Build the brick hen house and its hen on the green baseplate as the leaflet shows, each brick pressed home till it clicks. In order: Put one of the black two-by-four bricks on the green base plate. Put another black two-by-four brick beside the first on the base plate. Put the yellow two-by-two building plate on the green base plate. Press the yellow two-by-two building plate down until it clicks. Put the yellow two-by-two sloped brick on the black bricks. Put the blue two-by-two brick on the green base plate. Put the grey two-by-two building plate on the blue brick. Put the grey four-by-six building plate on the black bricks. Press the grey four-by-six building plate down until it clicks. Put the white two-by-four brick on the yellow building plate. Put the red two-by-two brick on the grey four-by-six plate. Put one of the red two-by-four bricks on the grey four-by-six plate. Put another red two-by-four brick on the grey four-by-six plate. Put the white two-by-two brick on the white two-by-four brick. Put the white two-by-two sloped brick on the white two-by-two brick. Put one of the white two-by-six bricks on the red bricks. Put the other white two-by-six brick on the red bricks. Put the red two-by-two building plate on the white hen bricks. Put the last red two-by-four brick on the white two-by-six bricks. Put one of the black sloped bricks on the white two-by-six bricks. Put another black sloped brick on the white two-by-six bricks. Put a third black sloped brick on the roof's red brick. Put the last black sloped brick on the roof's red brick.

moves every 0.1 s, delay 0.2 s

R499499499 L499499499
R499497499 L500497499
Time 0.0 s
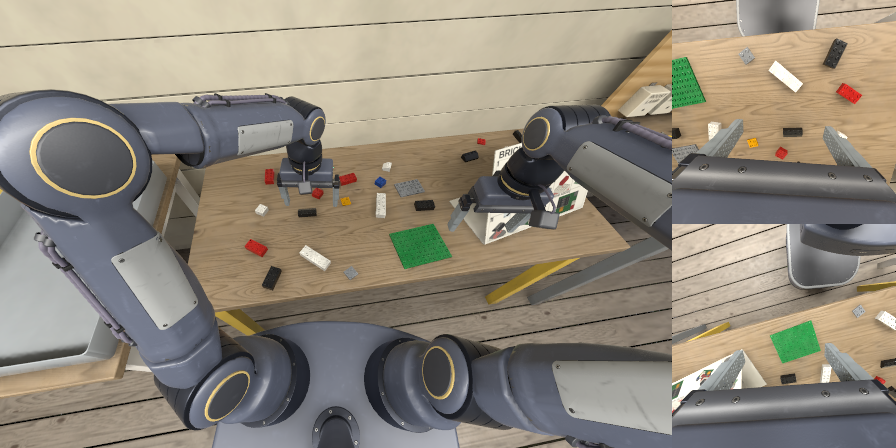C556 R574607323500600500400500504110e576528247 L484622353500600500400500504110e442531295

R499492499e500492500 L500492499e500493500
R500484499e500484501 L500485499e500484501
R500477499e500478500 L499477499e500478500
R500473499e500478499 L499473499e500477499
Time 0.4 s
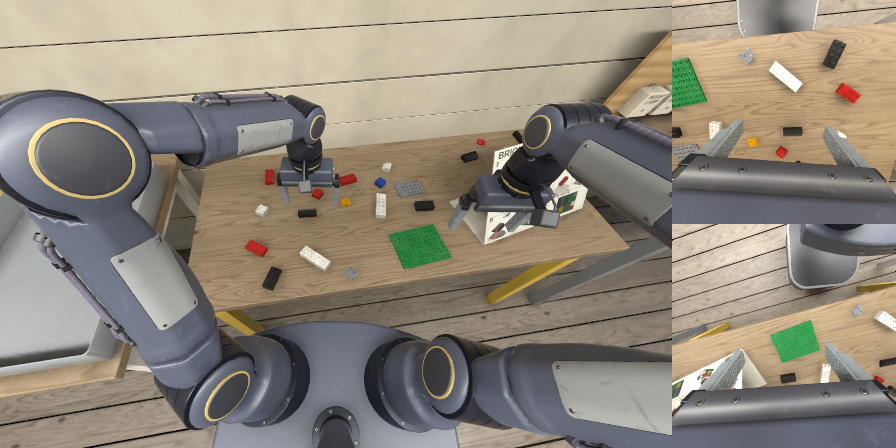C556 R574607323500600500400500504110e576528247 L484622353500600500400500504110e442531295

R499473499e500479499 L500473499e499478499
R499476499e500479500 L500476499e500478500
R499479499e500479501 L499479499e500479500
R500479499e500479501 L499479499e500479500
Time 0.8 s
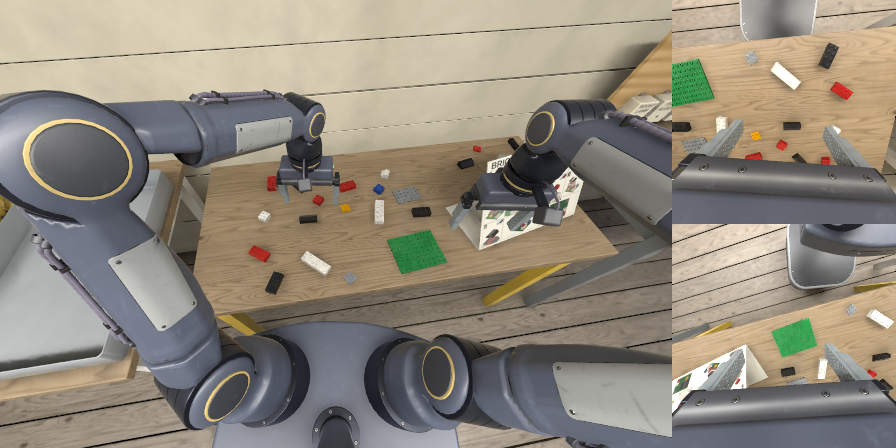C556 R574605323500600500400500504110e576528247 L484620353500600500400500504110e442531294

R500479499e500479501 L499480499e500479501
R499480499e500479501 L500480499e500479501
R499479499e500479501 L500479499e500479501
R500478499e500478500 L499477499e500478500
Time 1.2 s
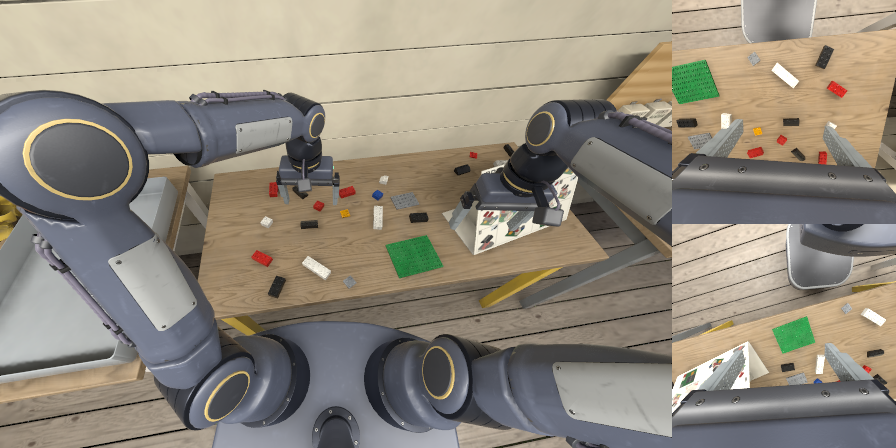C556 R574605323500600500400500504110e576529247 L484621353500600500400500504110e442532294

R500481499e500478501 L499481499e501479501
R499488499e500482502 L500488499e502483503
R499494499 L500495499
hold
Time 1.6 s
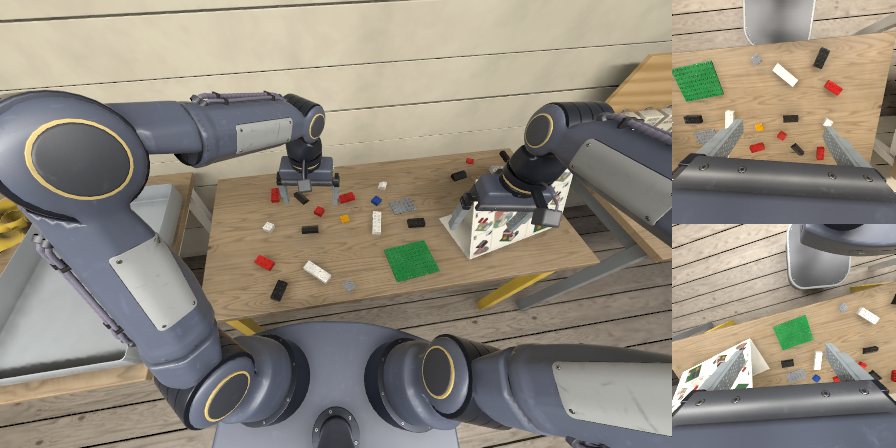C556 R574607323500600500400500504110e576528247 L484622353500600500400500504110e442531295

L499499499
hold
hold
R500506505500500500472
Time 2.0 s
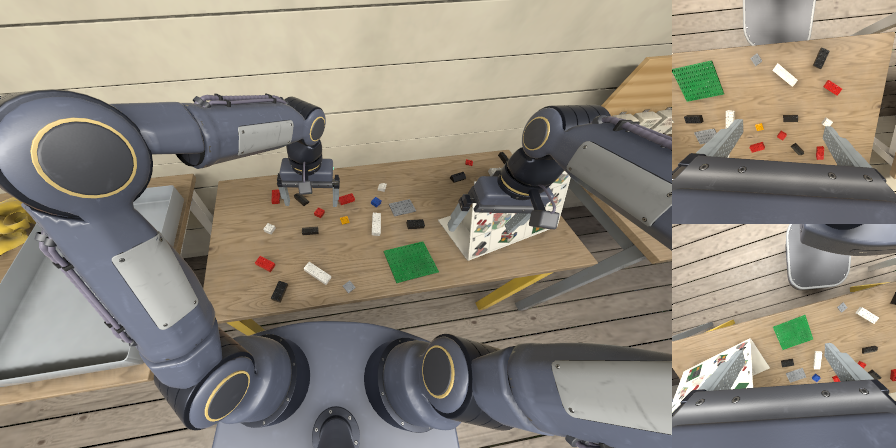C556 R574607323500600500400500504110e576528247 L484622353500600500400500504110e442531295

R500514514
R501528527
R501538537500499500500
R501544543
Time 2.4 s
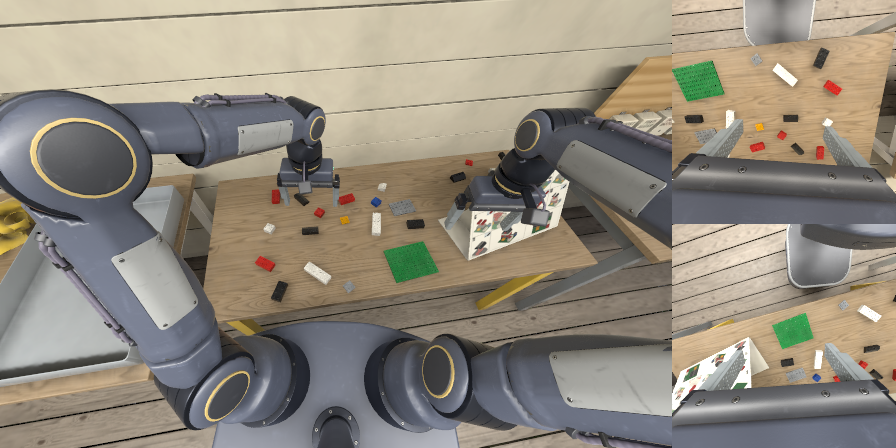C556 R575613329500600500400500504110e578528256 L484622353500600500400500504110e442531295

R501547546501498500500
R502548547
R502548547501498500500
R502550549501498500500
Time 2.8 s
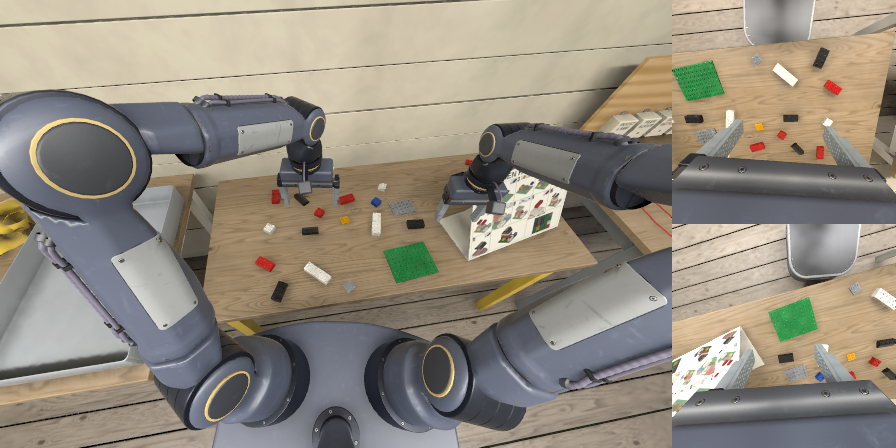C556 R576633348500600499400500502082e581534281 L484622353500600500400500504110e442531295

R501550549501498499500
R501551548501498499500
R501551546501498500500
R502553542502498500500
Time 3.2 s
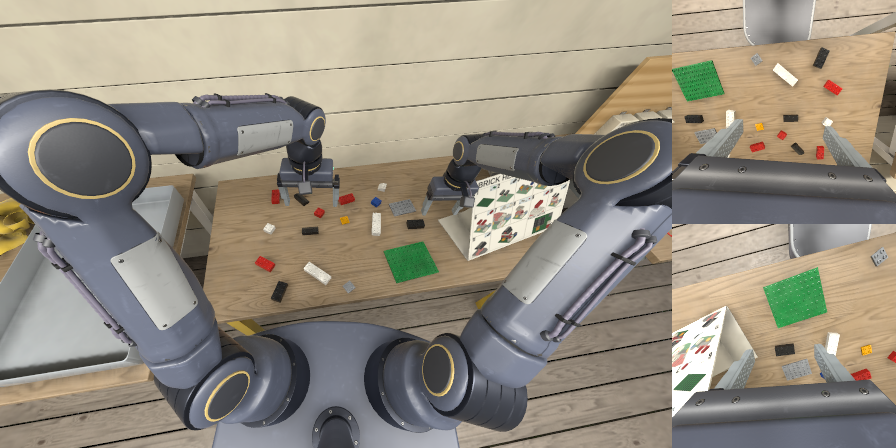C556 R577652366500600499400500499082e583545300 L484622353500600500400500504110e442531294

R502556537502498500500
R501559530501498500500
R501555522
R500542513
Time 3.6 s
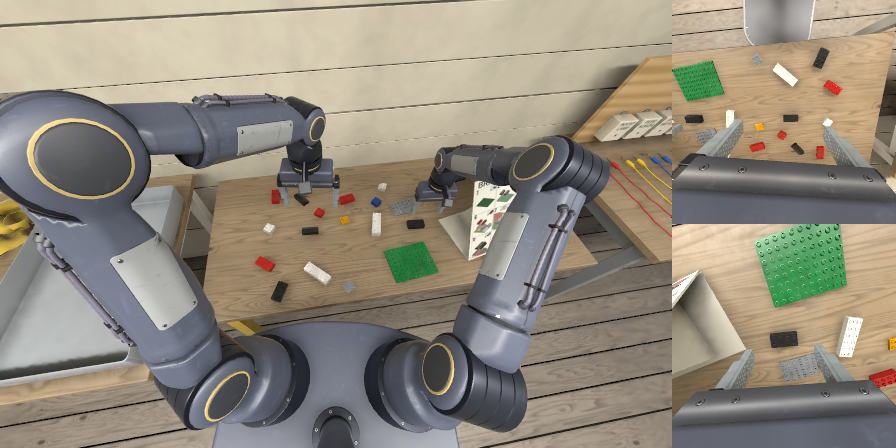C556 R578675383500600499400500496082e582565319 L484622352500600500400500504110e442531294

R500528506
R500512501
hold
hold
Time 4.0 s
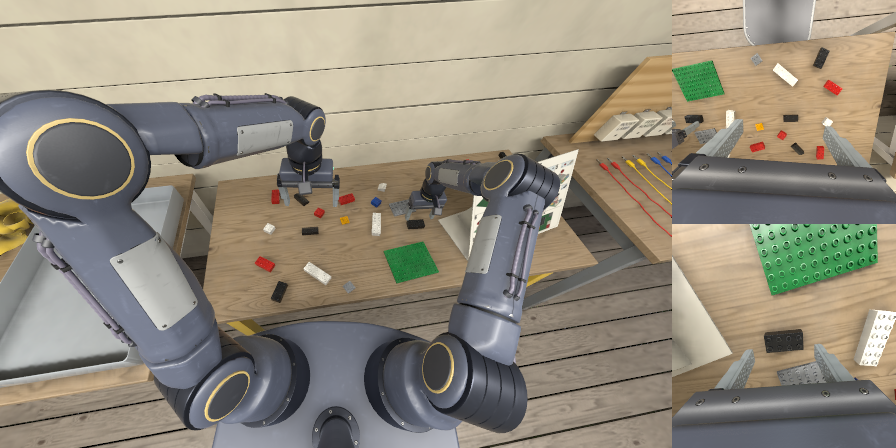C556 R578692387500600500400500495082e581581328 L484622352500600500400500504110e442531294

hold
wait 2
R499498499
hold
hold
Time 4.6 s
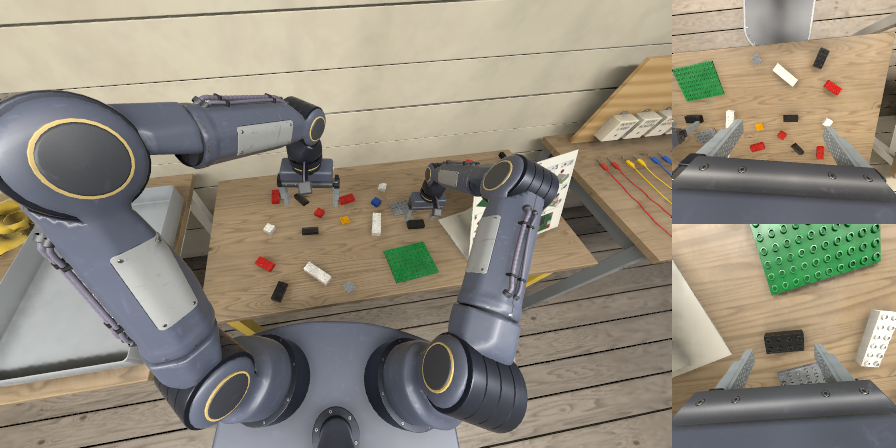C556 R578692387500600500400500495082e581581328 L484622352500600500400500504110e442531294

hold
R499506499500499500500
R499513499
R500520498
R500521499
